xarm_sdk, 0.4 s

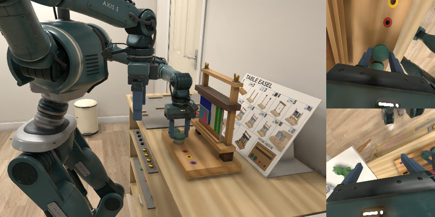R 302 -264 266, 0 0 -100, 0 100 0, 110. L 431 6 67, 1 -1 -100, -97 -26 -1, 48. Base. Camera 355 -891 483, 1 94 -33, 100 0 4
right.set_servo_cartesian([301.9, -264.4, 266.2, -180.0, 0.1, -180.0])
right.set_gripper_position(850)
left.set_servo_cartesian([430.7, 6.0, 67.1, -179.4, -0.5, -74.9])
left.set_gripper_position(369)
base.move(0.0, 0.0, 0.0)

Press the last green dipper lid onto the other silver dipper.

right.set_servo_cartesian([302.4, -264.5, 266.0, -180.0, 0.0, -180.0])
left.set_servo_cartesian([430.8, 6.0, 66.9, -180.2, -0.1, -74.9])
left.set_gripper_position(292)
base.move(0.0, 0.1, 0.0)
